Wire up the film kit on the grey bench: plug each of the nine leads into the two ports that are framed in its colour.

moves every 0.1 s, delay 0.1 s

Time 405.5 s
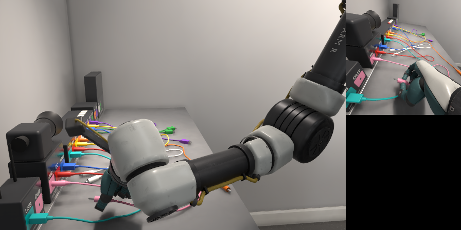C516 R465579368453588507514500599000t517536607i519556609m507545562r490543556l478541551e558541370

R488496498494493497500
R479495497491489495500
R473495496490487493500
R472496495492490494500t503519488i504481487l500501500
R473498495495494497500t504522485i505478484
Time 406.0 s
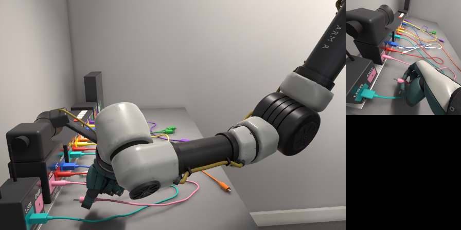C516 R455578366462591488498513599000t517536607i519556609m507545562r490543556l478541551e549536373

R479499495498497499500t505525482i506476481
R485499496t505527479i507474478
R491499498
R495498499t503523483i505477483m500501499r500501499l500501499
Rt503519487i505480486m500501498
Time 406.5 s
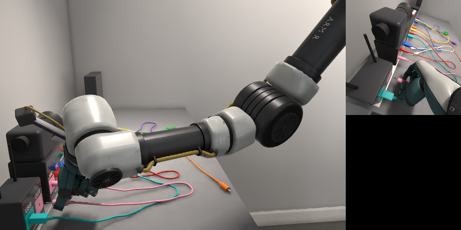C516 R446579365464592484495516599000t518536606i518556609m507545562r490543555l478542551e543532369

Rt502516490i504483489m500501499
hold
hold
R499499500500495499500m500499501r500500501l501499501
R497499501500491498500
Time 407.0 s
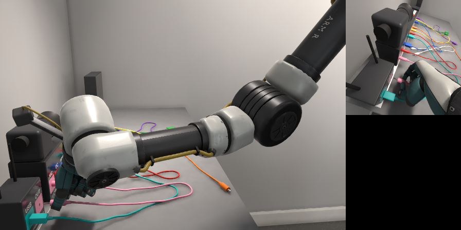C516 R445579364464592483494516599000t518536606i518556609m507546561r490544555l477543550e542532369

R497498501500493499500
R497497500
R497497499
R497497499
R495498499
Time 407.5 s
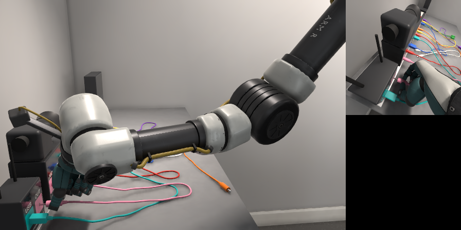C516 R443579364467592480486516598000t518536606i518556609m507545562r490544556l478542551e541531370

R493498499t503520487i505480486
Rt503523484i505477483m500500501
Rt504526481i506475480
Rt505528478i507473477
Rt505530475i508471474
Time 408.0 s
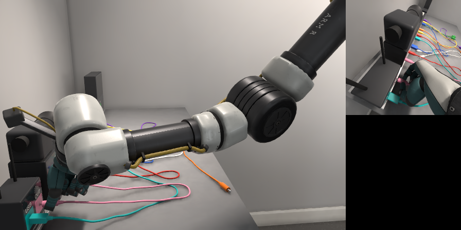C516 R442579364467592480486516598000t518536606i518557609m507545563r490544556l478542551e540530369

Rt505531473i508470472
R499497498
hold
R497497498
R495497498
R494497497500501501500t506528475i509467471
